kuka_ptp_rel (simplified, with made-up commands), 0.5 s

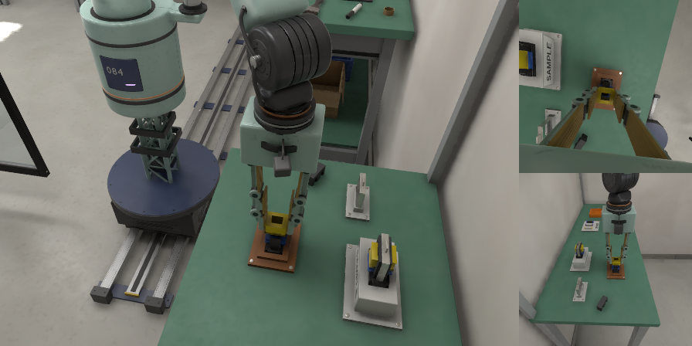R joints -42 50 84 -1 46 42, 705 595 80, 0 0 -100, 0 -100 0, 40. Torso joints 155. Camera 1191 649 676, -70 -13 -70, -19 98 1

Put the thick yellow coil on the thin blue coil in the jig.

PTP_REL {A1 -0.07, A2 0.12, A3 0.11, A4 0.01, A5 -0.21, A6 0.32}
GRIP(34.7)
